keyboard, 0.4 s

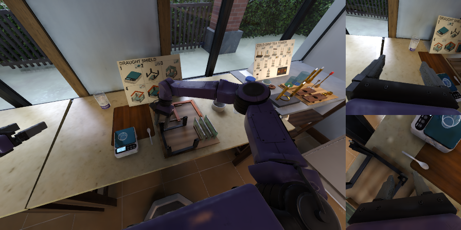R -65 518 380, -19 91 -38, -89 0 45, 51. L -555 363 255, -6 42 90, 100 -1 7, 94. Base. Head -16 49. Camera 593, 0 75 66, 100 0 0

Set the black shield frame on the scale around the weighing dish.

R> a1 f8 s4
